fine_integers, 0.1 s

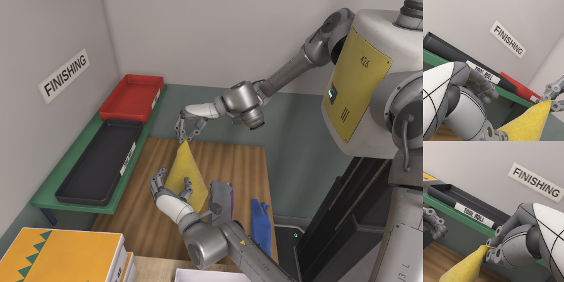R 552 0 371, 37 19 -91, 93 1 38, 0, tips 18 46 135, 25 55 136, 6 50 133, -11 51 131. L 559 111 319, 7 -97 -22, -96 0 -29, 55, tips 13 -16 134, 25 -87 135, 6 -87 136, -11 -87 132. Base. Camera 437 574 885, 3 -75 -66, -100 -8 4
55170,-45,37116,20257,21322,6050,0,1762,4568,13536,2524,5513,13600,576,4982,13319,-1108,5109,13111,55947,11133,31892,12500,-15827,13368,5472,1280,-1561,13442,2493,-8652,13540,636,-8653,13552,-1118,-8672,13164,0,0,0

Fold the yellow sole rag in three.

55130,-25,37136,20246,21330,6057,0,2035,6615,12759,2194,4279,13122,641,4895,13330,-1109,5136,13083,55975,11121,31939,12519,-15814,13358,5514,1252,-1611,13434,2492,-8693,13539,637,-8689,13548,-1115,-8694,13166,0,0,-1
